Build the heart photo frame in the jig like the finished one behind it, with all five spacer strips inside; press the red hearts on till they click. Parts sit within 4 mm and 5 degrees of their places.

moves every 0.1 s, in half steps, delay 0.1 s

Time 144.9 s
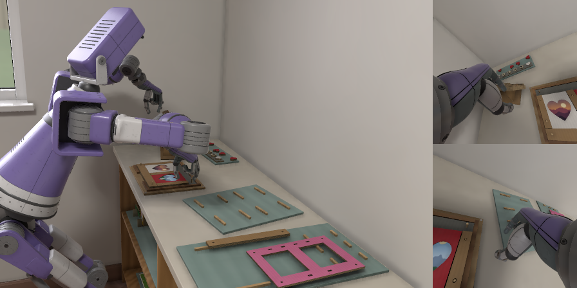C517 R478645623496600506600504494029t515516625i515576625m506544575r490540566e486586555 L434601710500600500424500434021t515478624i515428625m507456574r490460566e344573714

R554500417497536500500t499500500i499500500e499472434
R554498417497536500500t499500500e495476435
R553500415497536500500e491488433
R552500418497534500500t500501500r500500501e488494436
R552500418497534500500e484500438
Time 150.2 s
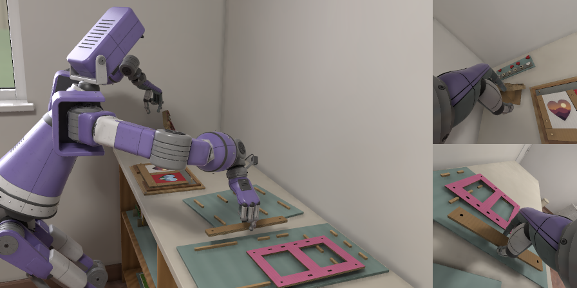C517 R528647545500600500542500409017t515524625i515569625m506543572r490540565e474581509 L434601710500600500425500434021t515478624i515428625m507456574r490460566e344573714

R456496596498472501500e523500543
R456500596498470501500e523502545
R457500598500470500500e523500548
R456502593501470502500e522500554
R458500595501468502500
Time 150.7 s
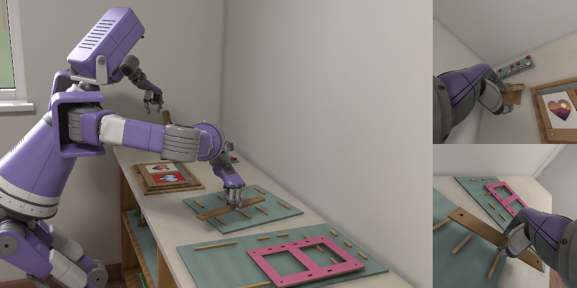C517 R517645571501600499565499424017t515524625i515569625m506543572r490540565e480580520 L434601710500600500425500434021t515478624i515428625m507456574r490460566e344573714

R459500593501468502500
R456500596501468502500
R456500596500468500500e515500567
R458500595502468499500e511496573
R456500596502466499500e509496572
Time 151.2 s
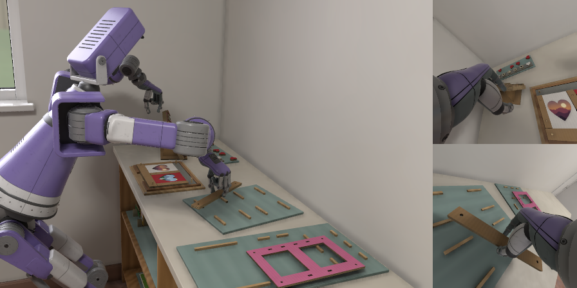C517 R505645597500600500585500447017t515524625i515569625m506543572r490540565e485581538 L434601710500600500424500434021t515478624i515428625m507456574r490460566e345573714

R458500595501466502500
R458500595501466502500
R458500595500468500500
R458500595500468500500e493498575
R458500595501468502500e489494573
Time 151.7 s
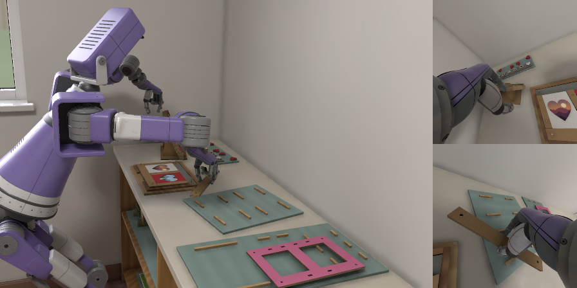C517 R494645624500600500597500476017t515524625i515569625m506543572r490540565e486582558 L434601710500600500425500434021t515478624i515428625m507456574r490460566e345574714

R458500595503468500500e485498571
R456500593502468499500e480502572
R456500593500468500500e476502573
R458500595501470502500e474502567
R458498595503472500500e469508568
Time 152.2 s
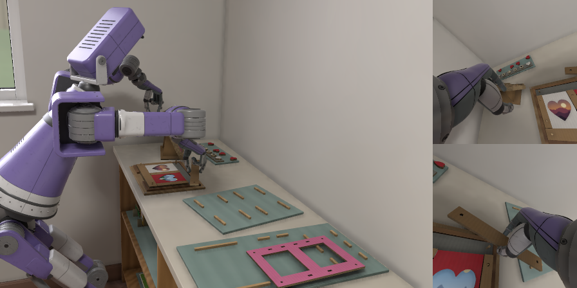C517 R482645650500600499600500506017t515524625i515569625m506543572r490540565e482581579 L434601710500600500425500434021t515478624i515428625m507456574r490460566e345573714

R460498588502474499500e469530558
R462500581502476499500e467552549
R471504569502482499500e467554539
R477510554501486502500e470540534
R484520535501488502500e480536516
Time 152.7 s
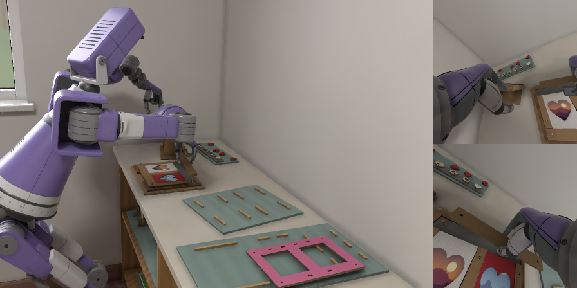C517 R472645673500600500596500529017t515524625i515569625m506543572r490540565e473590594 L434601710500600500424500434021t515478624i515428625m507456574r490460566e345574714

R494526515502490499500e488538501
R498518504e495526497
R500510500
hold
hold
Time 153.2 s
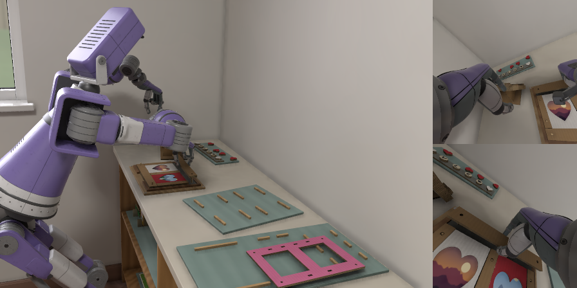C517 R470650678500600500593500536017t515524625i515569625m506543572r490540565e470597597 L434601710500600500424500434021t515478624i515428625m507456574r490460566e344573714

hold
hold
hold
R500502503497500502500
R500504503495498507500
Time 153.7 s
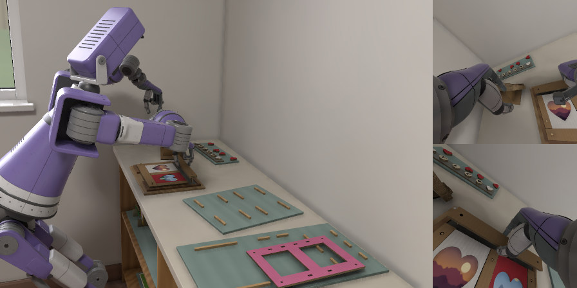C517 R470650678500600500594500535017t515524625i515569625m506543572r490540565e470598597 L434601710500600500424500434021t515478624i515428625m507456574r490460566e344573714

R500510503
R500514500498500501500
R500514500
R500514500
R500514500
